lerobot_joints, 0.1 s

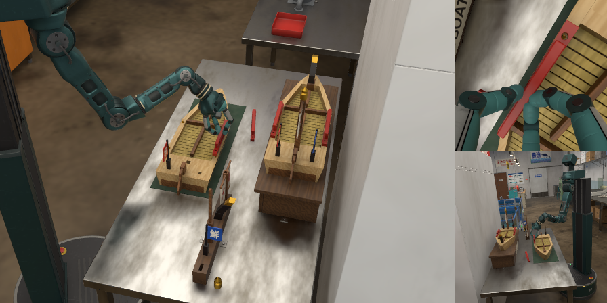R joints -14 18 96 -34 -72 -141, 571 38 115, 21 -10 -97, -86 45 -23, 4, tips 0 -18 152, 5 3 148, -6 3 147. Torso joints 727. Base. Camera 214 -1454 1294, 19 74 -64, 97 -23 2
{"j1.pos": -13.8, "j2.pos": 18.1, "j3.pos": 96.0, "j4.pos": -33.6, "j5.pos": -71.8, "j6.pos": -140.7, "grip.pos": 3, "thumb_x.pos": 0.0, "thumb_y.pos": -18.3, "thumb_z.pos": 152.4, "index_x.pos": 5.4, "index_y.pos": 3.1, "index_z.pos": 147.6, "middle_x.pos": -5.5, "middle_y.pos": 3.2, "middle_z.pos": 147.3, "t1.pos": 727.1, "forward.pos": 0.0, "left.pos": 0.0, "turn_left.pos": 0.0}

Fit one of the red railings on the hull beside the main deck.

{"j1.pos": -14.1, "j2.pos": 18.0, "j3.pos": 94.3, "j4.pos": -34.6, "j5.pos": -70.7, "j6.pos": -139.9, "grip.pos": 16, "thumb_x.pos": 0.0, "thumb_y.pos": 13.9, "thumb_z.pos": 132.4, "index_x.pos": -21.9, "index_y.pos": -12.9, "index_z.pos": 123.0, "middle_x.pos": 20.3, "middle_y.pos": -11.7, "middle_z.pos": 124.5, "t1.pos": 727.1, "forward.pos": 0.0, "left.pos": 0.0, "turn_left.pos": 0.0}
